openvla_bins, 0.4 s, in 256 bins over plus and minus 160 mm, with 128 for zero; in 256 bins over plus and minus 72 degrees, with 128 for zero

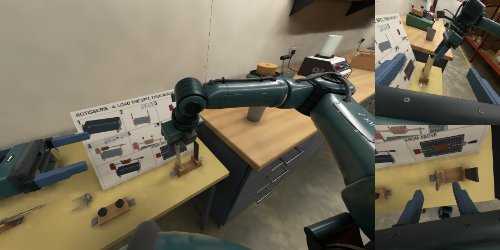R -28 64 449, -16 59 79, 83 -35 43, 51. L -248 58 318, 87 -25 43, 50 46 -74, 110. Base. Head -15 38. Camera 509, 0 -79 -62

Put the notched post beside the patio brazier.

127 134 138 128 132 130 78 128 128 128 128 128 128 255 128 128 128 128 128
